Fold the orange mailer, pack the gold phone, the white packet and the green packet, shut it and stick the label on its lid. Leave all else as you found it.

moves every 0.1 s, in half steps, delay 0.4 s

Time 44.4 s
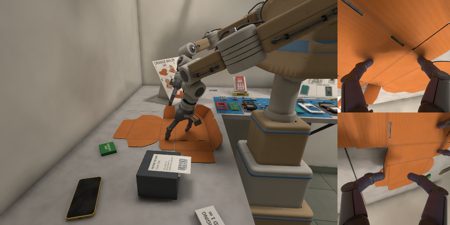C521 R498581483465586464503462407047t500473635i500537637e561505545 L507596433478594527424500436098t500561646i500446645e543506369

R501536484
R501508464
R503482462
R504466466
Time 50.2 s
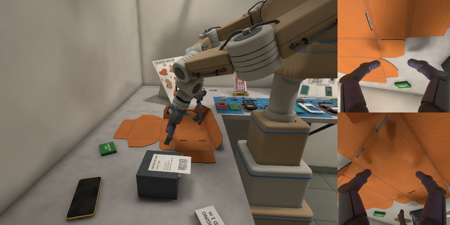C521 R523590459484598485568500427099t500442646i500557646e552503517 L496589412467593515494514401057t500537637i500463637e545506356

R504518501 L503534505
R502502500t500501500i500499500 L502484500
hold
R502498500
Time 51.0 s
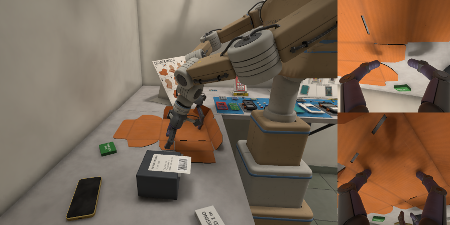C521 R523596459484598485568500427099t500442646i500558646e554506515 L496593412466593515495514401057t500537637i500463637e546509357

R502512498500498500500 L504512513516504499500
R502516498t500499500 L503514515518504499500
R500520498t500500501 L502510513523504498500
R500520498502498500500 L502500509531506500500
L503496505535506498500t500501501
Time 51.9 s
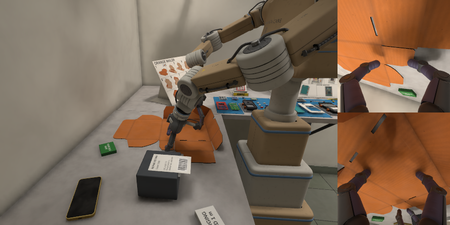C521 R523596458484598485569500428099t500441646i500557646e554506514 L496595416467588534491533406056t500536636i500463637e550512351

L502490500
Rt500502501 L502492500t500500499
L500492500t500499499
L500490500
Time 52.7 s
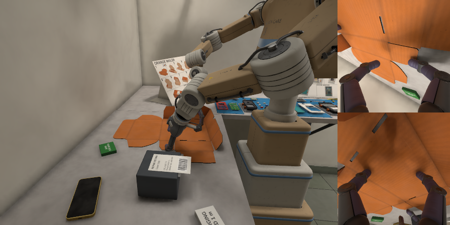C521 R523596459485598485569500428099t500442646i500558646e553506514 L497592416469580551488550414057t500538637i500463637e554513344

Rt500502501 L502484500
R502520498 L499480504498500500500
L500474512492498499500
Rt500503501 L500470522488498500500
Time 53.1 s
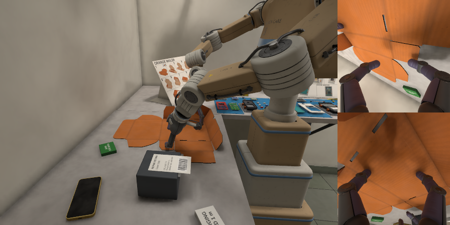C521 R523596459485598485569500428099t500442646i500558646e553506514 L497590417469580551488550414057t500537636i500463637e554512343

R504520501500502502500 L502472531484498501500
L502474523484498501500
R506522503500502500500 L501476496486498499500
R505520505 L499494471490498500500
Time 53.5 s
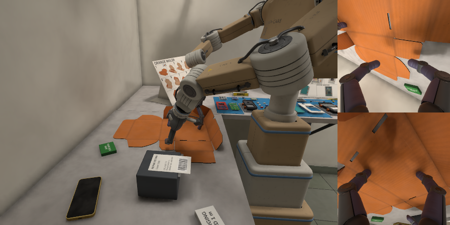C521 R523596459485598485569500428099t500442646i500558647e553506514 L497586418469581549489548413057t500537636i500463637e552510344

Ri500498502 L499532453492498500500e504500489
R506518503 L500562455492498499500
Rt500503500i500496501 L501570474
Rt500506500i500491501 L502556500
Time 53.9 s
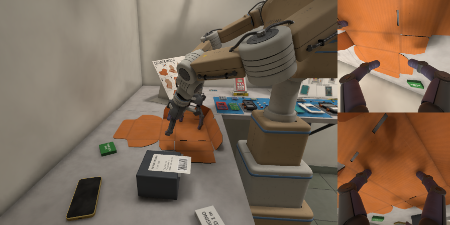C521 R523596459484598485569500428099t500442646i500558647e554506515 L497581421468586539490538408057t500537636i500463637e548507348

Rt500510501i500484501 L503526525500500502500
Rt500511501i500482501 L501498539
Rt500509501i500486501 L493474537t500500501
Rt500507501i500490501 L490462541t500495500
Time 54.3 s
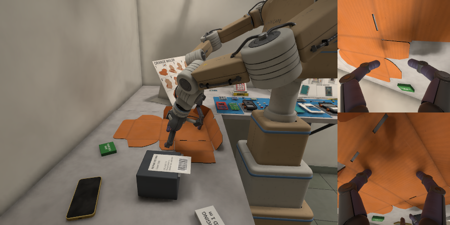C521 R523596459484598484569500428099t500443646i500559647e554506515 L496592412468588535491534406057t500537636i500463637e550509347

Rt500505501i500493501 L496456542t500491499
Rt500504501i500496501 L501460547t500488498
R506516503500500500500t500503501i500498502 L504468552t500484498
Rt500503501i500500502 L507478558t500481497
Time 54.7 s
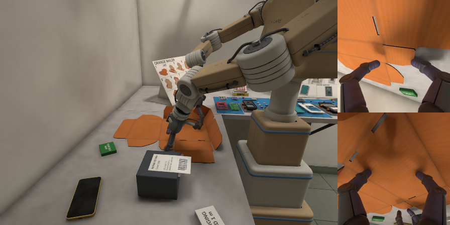C521 R523596459484598485569500427097t500442646i500556646e554506515 L495594417468588534491533406065t500545638i500463637e549511352

Rt500502500i500501501 L506488556t500488498
Ri500502501 L504496545t500501500
L504504543t500505501
Rt500501501 L504514542t500505501
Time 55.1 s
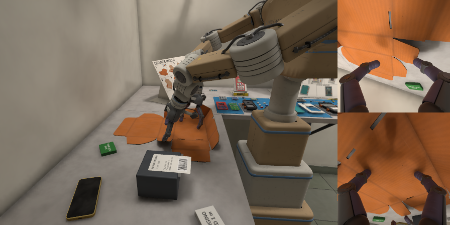C521 R523596459484598485568500427095t500442646i500553646e554506516 L494586425467588534491533406063t500543638i500463637e546508357

R506516499i500502501 L503520537
L502526531
Rt500501501 L503532525
L503526517
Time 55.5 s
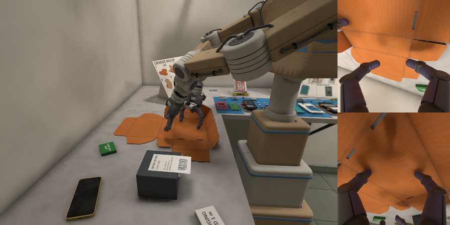C521 R523596459484598484568499427095t500442645i500554646e554506516 L495586436468588534491533406054t500535636i500463637e545509365

L502514509
L501494496t500498497i500501499
L497472483t500496497i500505499
L493462470t500498497i500503495
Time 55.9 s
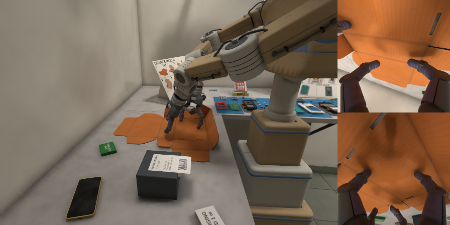C521 R523596459484598485568500427095t500442646i500554646e554506516 L495592442468588534491533406057t500537637i500463637e546511374

L493468462t500497496i500503498e489480463
L496478457498500500500t500495500i500509498
L499490453492498499500t500501500i500502497
L498498455484498499500t500499498i500502497
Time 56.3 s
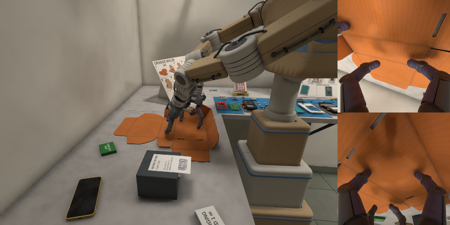C521 R523596459484598485568500427095t500442646i500553646e554506515 L495591442468588535491533406053t500535635i500465637e546511373

L497506461475496501500t500499497i500499497
L500510469471496501500t500501500i500504498
L500508480476496499500t500495500i500513495
L499504486480496500500t500493499i500505500
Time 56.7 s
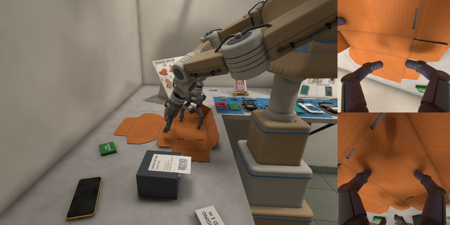C521 R523596459484598485568500427095t500442646i500553646e554506516 L494587433468589532492531405043t500531633i500472633e544508366

L501504486480496500500t500490498i500504501
L502502488484496501500t500496497i500507499
Lt500499500i500501501
hold
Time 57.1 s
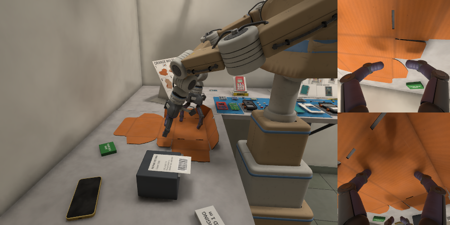C521 R523596459484598485568500427095t500442646i500553646e554506516 L493589426467593516494514401040t500531632i500475630e543506370

Lt500495498i500507497
Lt500498500i500498500
Lt500510501i500486501
L501498496502502500500t500516508i500479509
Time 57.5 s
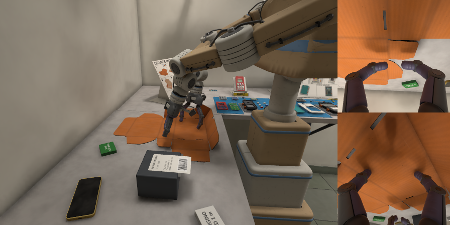C521 R523596459484598485568500427095t500442646i500553646e554506515 L493590424466594505496504400025t500523629i500482629e542506376

L502498490t500513506
L503496486504504501500
L501496486504504499500
L501496486504504499500
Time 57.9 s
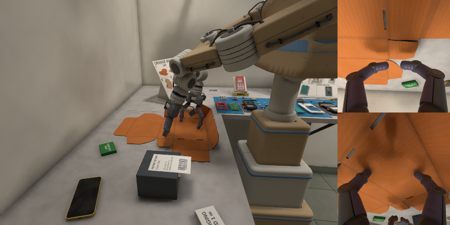C521 R523596459484598485568500427095t500442646i500553646e554506516 L493590424466594505496504400026t500523629i500480629e542506376

L501496484506504499500
L503496486506504501500
L501496484506504501500
L501496482506506499500
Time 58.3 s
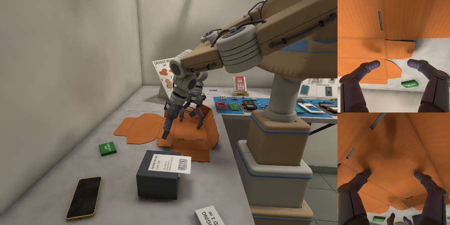C521 R523596459484598485568500427095t500442646i500553646e554506516 L493590422466594508494506400056t500536635i500464637e542506371

L501496484
L502496488504504501500
L501508492
L503530496
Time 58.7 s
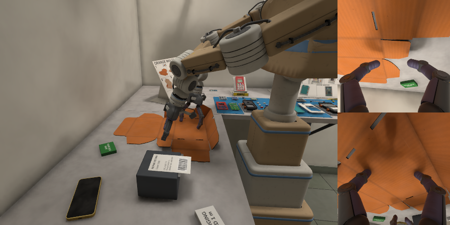C521 R523596459484598485568500427095t500442646i500553646e554506516 L493589418466593512491510401056t500536635i500463637e543506365

L502540502
L501530504
R504518499 L502516509508502500500
R503520496502498500500 L505502517523504498500
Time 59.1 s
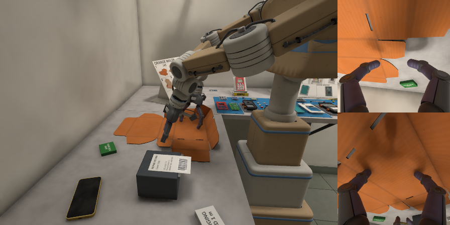C521 R523596459484598485568500427095t500442646i500553646e554506516 L493590416467593516488513402056t500536635i500463637e544506361

R501520494500496500500 L506494520533504496500
R501520492 L506490513537506497500
L504486509537508497500
L503486505535508498500t500493499
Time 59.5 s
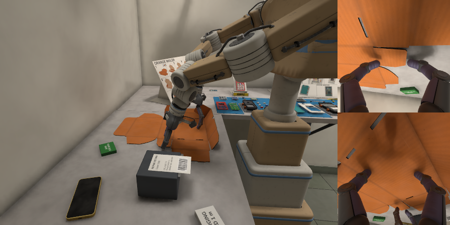C521 R523596459484598485568500427095t500442646i500553646e554506515 L493597417467593518487515402056t500536635i500463637e545509363

L503484505529506499500t500491499
L502484509518504499500t500490499
L502486511t500490500
L504490511t500490499
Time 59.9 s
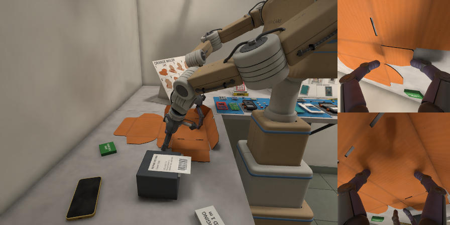C521 R523596458485598484569500428096t500440646i500553646e554506515 L494595419471586541485538409063t500543636i500463637e549511354

L504490511t500489499
L504490513t500488498
L504490513t500487498
L503488515t500487498
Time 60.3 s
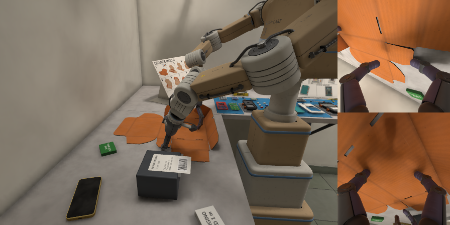C521 R523596458485598484570499428096t500440646i500553646e554506515 L494592418472581552483549415062t500542637i500463637e551512349

L503486515t500487498
L505486517t500487498
L505486517t500486498
L505482519e493490503
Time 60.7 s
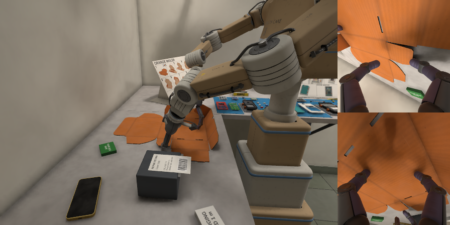C521 R523596458485598484570499428096t500440646i500553646e554506515 L494591418472581552483549414061t500541637i500463637e551511348

R504520501 L506478523502500498500
L506474532496500499500t500487497
R506520501 L507476538492500500500
L508480544488498500500
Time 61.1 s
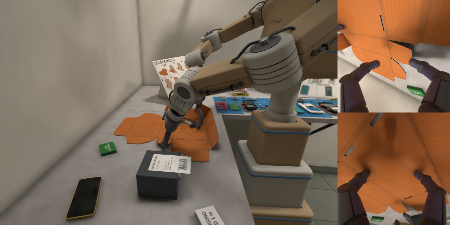C521 R523596458485598484570499428096t500440646i500553646e554506515 L494589418472581552483549414059t500539637i500463637e550511348

R506520503502502500500 L507484530486498499500t500495500
R507520505 L506486503488498500500t500501502
R509520506502504500500 L499498473492498500500t500504503
R509518506 L496532455492498500500t500505502
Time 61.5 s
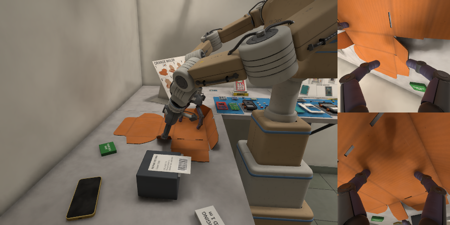C521 R523596458484598484570500428096t500440646i500553646e554506515 L494584422471583548483545412051t500531635i500463637e548507349

R509516504 L498548457492500500500t500507501
L501530476t500507500
hold
Lt500503500
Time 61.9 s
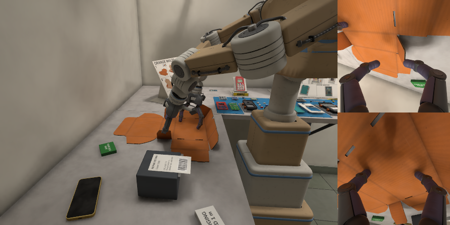C521 R522596459484597484569500428096t500441646i500554646e554506515 L494582422470587540485537408048t500528636i500463637e546505352

hold
L501510504
L499534506
L499542514
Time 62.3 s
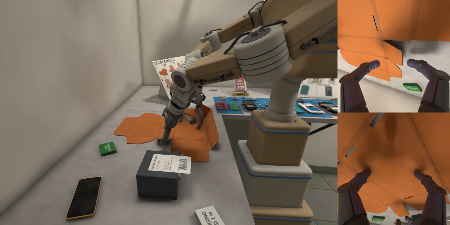C521 R523596459484597484569500427096t500441646i500554646e554506515 L493589416470588537484533407056t500536637i500463637e547507351

L503522527
L502496535
L496478534
L492466531
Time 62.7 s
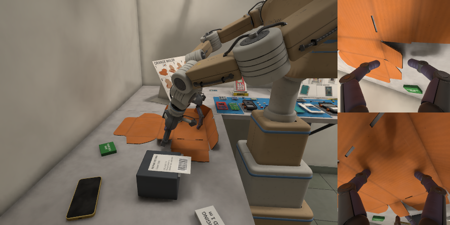C521 R523596459484597484569500427096t500441646i500554646e554506515 L493592417470588537485533407057t500537637i500463637e547509353

L496460530
L503460537
L507470540
L506478544
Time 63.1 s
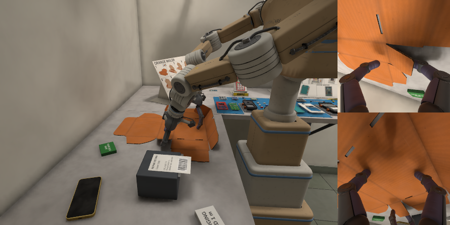C521 R523596459484597484569500427096t500441646i500554646e554506515 L492594423470588537484533407057t500537637i500463637e547510359

L505486548
L507496548
L508506544
L507514540
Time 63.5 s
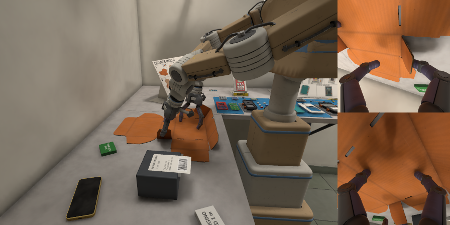C521 R523596459484597484569500427096t500441646i500554646e554506515 L492587430470588537485533407058t500538637i500463637e544507362

L505520536t500498500
L506528532
L505532527
L505526519
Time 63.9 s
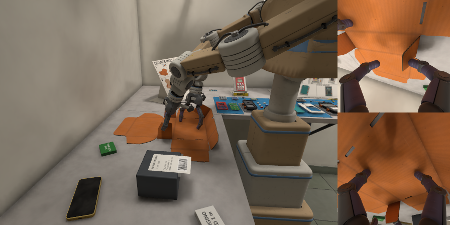C521 R523596459484597484569500427096t500441646i500554646e554506515 L493586440470588537485533407058t500538637i500463637e544508371

L502514509
L503496496t500498498i500501499
L499478486t500497500i500506499
L491464472t500491498i500515496e486480465
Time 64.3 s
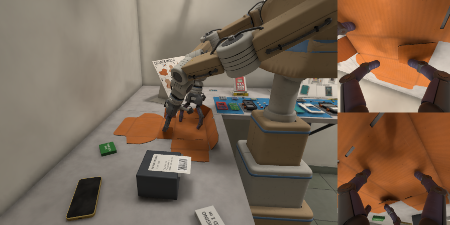C521 R523596459484597484569500427096t500441646i500554646e554506515 L494592447470588537484533407057t500537637i500463637e545510380

L493466462t500485495i500525491e485480459
L494478456498498500500t500485495i500523491
L496490455492498500500t500506500i500495497
L496496457486498501500t500507499i500489501
